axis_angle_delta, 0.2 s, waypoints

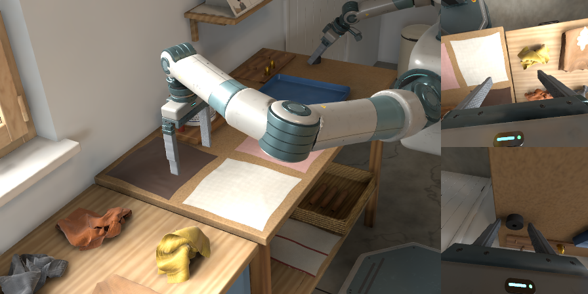R 671 -565 22, 57 0 -82, 0 100 0, 76. L 529 532 228, 0 0 -100, 0 100 0, 128. Base. Camera -192 1446 990, 48 -69 -54, -85 -53 -7

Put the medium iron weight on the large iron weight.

right position: 0.0 0.0 0.0; gripper: 3.7
left position: 0.0 0.0 0.0; rotation: -0.13 -0.99 -0.01 0.1
base: 0.0 0.0 0.0
